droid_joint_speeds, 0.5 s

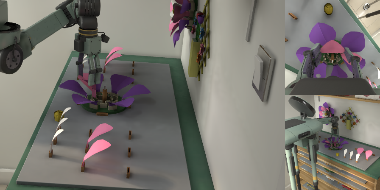R joints -60 105 59 129 -122 -103 60, 530 -51 138, 1 0 -100, -67 74 0, 69. Torso joints 575. Base. Camera 668 -1512 695, 4 92 -39, 100 -1 8

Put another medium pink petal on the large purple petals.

[-0.14, 0.04, 0.02, 0.05, -0.03, 0.08, 0.42, 0.43, 0.000, 0.000, 0.000, 0.000]
